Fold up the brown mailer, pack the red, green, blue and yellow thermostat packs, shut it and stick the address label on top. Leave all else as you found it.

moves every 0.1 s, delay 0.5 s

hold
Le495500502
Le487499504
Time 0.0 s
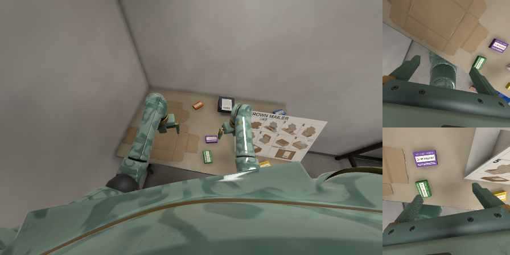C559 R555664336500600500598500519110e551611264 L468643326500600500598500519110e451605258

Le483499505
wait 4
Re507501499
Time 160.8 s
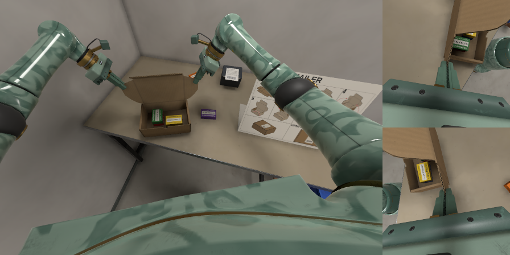C559 R503597368452587494492502600002e573564315 L428597357548588507515500401002e399554282

R497499492500519499500 L504499493500481500500
R497499492500518500500e503505497 L505499493500482500500
R497499493499518500500 L505499494500482500500
R496499494499518499500 L505500494500482500500
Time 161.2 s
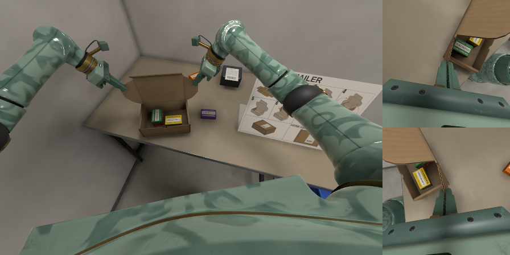C559 R503597365453588509522502598002e581567312 L429597355543588519543498410002e390557273

R495499494500518499500 L506499495500482500500
R495499494500518499500 L506499495499482500500
R495499494500518500500 L507499495499481500500
R494499494500518500500 L507499495500481500500
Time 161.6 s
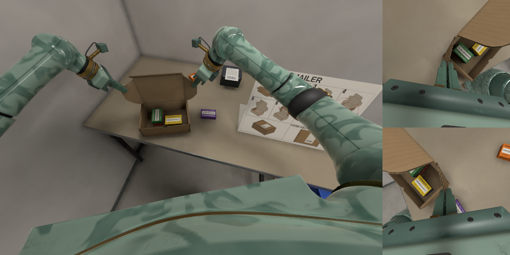C559 R502596362457588520545502590002e583569311 L430596352537588530564499423002e386557269

R494499494500519500500 L507499495500482500500
R494499494500519500500 L507500496500482500500
R493500495500518500500 L507500497501482500500
R493500496501518500500 L508500497501482500500
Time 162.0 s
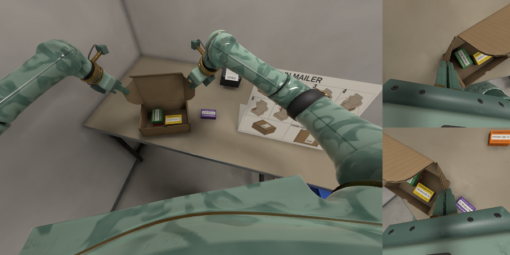C559 R500596359464588531567501574002e582569312 L433596350527588538582499443002e384557266

R493500495501518500500 L508500497501482500500
R493500495502518501500 L508500496503482500500e506497508
R493501494504518501500 L508501495504482499500
R493501493505517501500 L509501495505483499500
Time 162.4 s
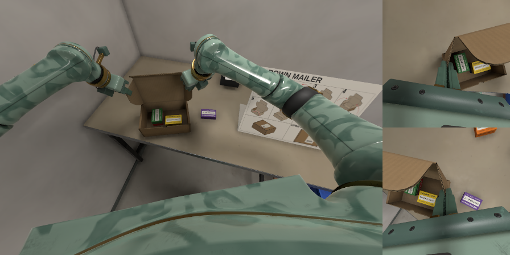C559 R497596357476588540586501550002e576568314 L436596348514588545596500472002e385556268

R494502493506517502500 L508502494506483499500
R495505491509514502500 L507505492509486500500
R497507488512511502500 L506507490512489500500
R499509486515508503500 L505509488515492500500
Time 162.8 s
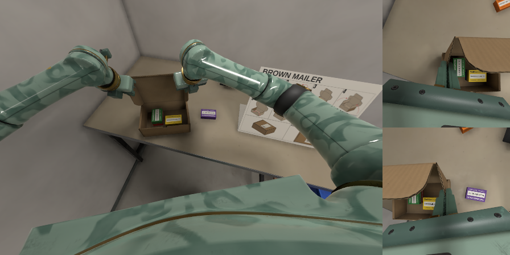C559 R495597355486587547596500529002e571567315 L439597347502587549600500495002e387555270

R499510486516506503500 L504511487516494500500
R500512487517503503500 L503512486517496501500
R501513487517501502500 L501514487517499502500
R503514488517498500500 L500515487517502503500
